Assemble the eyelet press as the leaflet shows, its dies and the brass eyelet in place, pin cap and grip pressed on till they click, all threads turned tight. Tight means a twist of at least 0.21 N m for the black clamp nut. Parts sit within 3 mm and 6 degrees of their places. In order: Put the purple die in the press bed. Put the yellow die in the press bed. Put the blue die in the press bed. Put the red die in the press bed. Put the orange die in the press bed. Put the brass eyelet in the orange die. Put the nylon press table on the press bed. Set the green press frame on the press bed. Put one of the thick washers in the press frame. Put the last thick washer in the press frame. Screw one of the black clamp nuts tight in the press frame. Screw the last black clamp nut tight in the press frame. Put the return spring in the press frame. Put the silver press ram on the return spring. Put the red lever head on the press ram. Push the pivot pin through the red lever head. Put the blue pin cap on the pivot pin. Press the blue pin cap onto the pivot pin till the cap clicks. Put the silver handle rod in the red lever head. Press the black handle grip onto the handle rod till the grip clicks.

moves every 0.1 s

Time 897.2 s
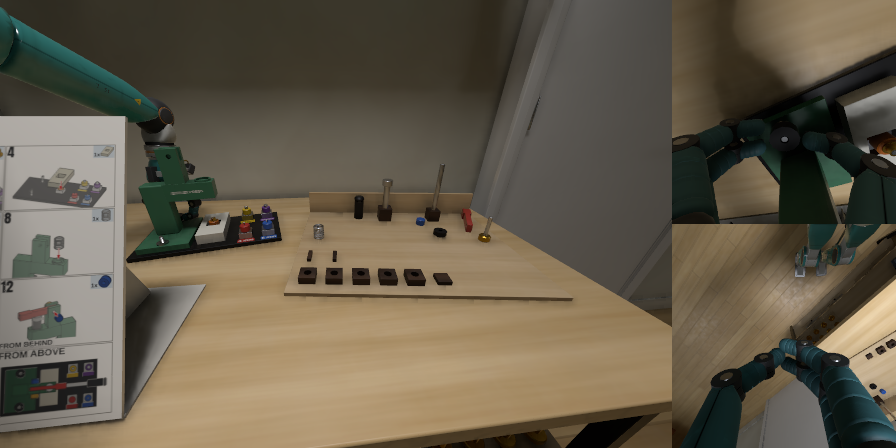C526 R589480227501600501420500560000t500493645i512503646m488503646e614441160 L401556375498600491598500482036t500527630i512474630m488474631e394469312 E537526

hold
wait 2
L500495500
L500488501
L501478503
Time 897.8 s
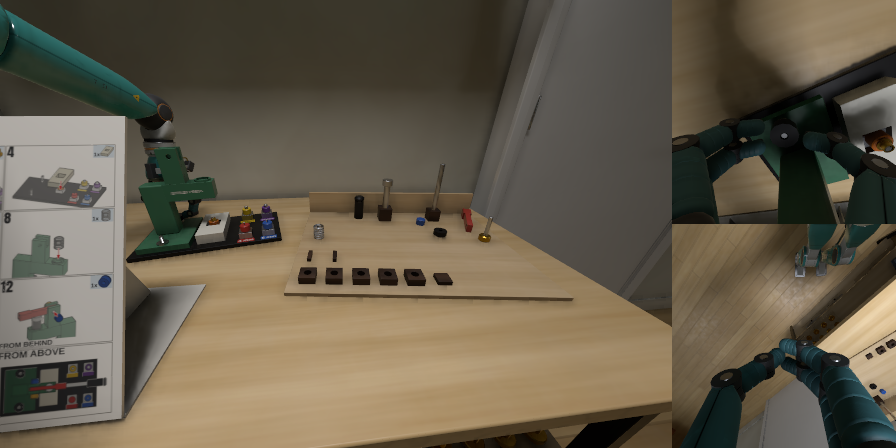C526 R589480227501600501420500560000t500493645i512503646m488503646e614441160 L401554375498600491598500482036t500527630i512474630m488474631e394467311 E537526

L500471506
L497470514
L494473523
L493479526
